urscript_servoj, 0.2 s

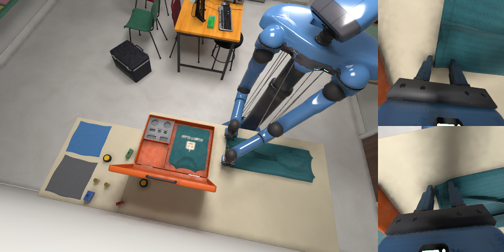R joints -16 -9 104 5 -95 -9, 359 -113 14, -3 8 -100, -43 90 8, 37. L joints -28 38 38 -3 -80 54, 558 -23 15, -4 8 -100, -42 90 9, 42. Torso joints 749. Base. Camera 1043 -115 1377, -38 -21 -90, -58 81 5
servoj([-0.2874, -0.1581, 1.8071, 0.0848, -1.6570, -0.1494]) # right
rq_move(155) # right
servoj([-0.4839, 0.6595, 0.6691, -0.0533, -1.3983, 0.9339]) # left
rq_move(140) # left
set_torso([0.749])
set_base([0.000, 0.000, 0.0000])

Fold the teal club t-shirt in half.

servoj([-0.2911, -0.1585, 1.7991, 0.0846, -1.6501, -0.1462]) # right
rq_move(167) # right
servoj([-0.4819, 0.6546, 0.6726, -0.0534, -1.3975, 0.9319]) # left
rq_move(162) # left
